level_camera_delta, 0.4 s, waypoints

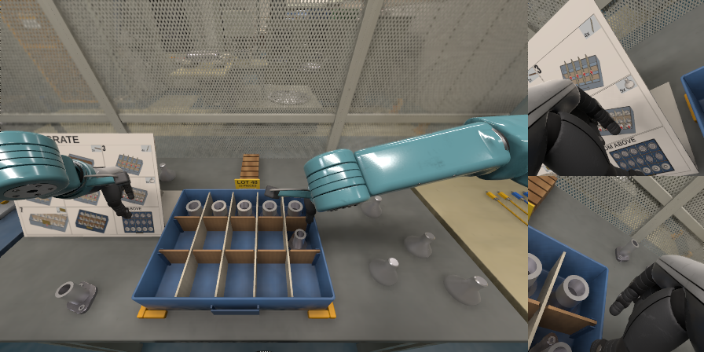R 117 354 270, 0 100 0, 37 0 93, 20, tips 15 23 124, 15 71 125, 7 44 70. L -329 333 277, 0 100 0, 39 0 -92, 31, tips 15 -15 125, 15 -78 126, 6 -43 74. Base. Head 0 41. Camera 1350, 0 66 75, 100 0 0

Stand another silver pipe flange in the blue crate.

R592495606500509500501t500499500i500500500m500500504 L501500500500500500501t499500500i500500500m500500500 B500500500
